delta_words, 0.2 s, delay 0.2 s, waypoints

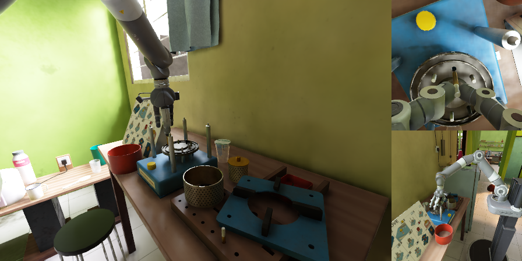R -136 198 713, -2 100 6, -25 -6 97, 1, tips 0 -13 175, 30 98 176, 0 11 178, -30 98 175. Base. Camera 400, -2 28 96, 100 7 0

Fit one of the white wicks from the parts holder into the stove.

R right 1 down 7 tipaway 0 close 1t500511495i500499500m500479490r500497501 B500500500
